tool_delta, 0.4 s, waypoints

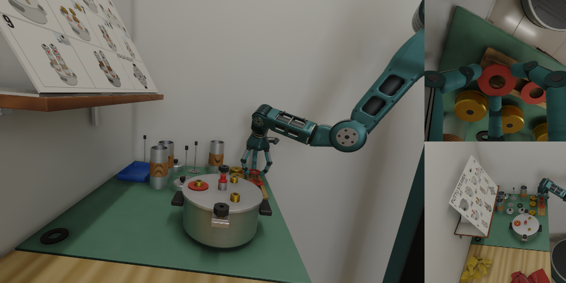R 197 302 843, 1 100 0, -11 1 -99, 45, tips 0 -29 152, 27 16 152, -28 16 152. Base. Camera 341, 2 22 97, 100 -7 0

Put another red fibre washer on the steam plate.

R479631434502497455485t500505498i493496498m508495497 B500500500
